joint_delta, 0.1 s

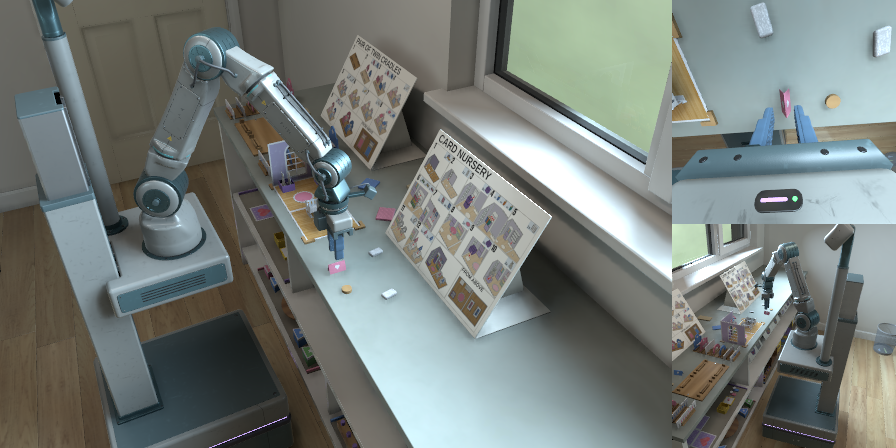R joints 25 23 -21 115 12 45 -49, 388 -297 780, 0 1 -100, -6 -100 -1, 27. Torso joints 342. Base. Camera -83 -1432 1710, 32 76 -57, 91 -42 -5

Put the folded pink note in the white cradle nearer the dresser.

R502506502501502494496500 B500500500
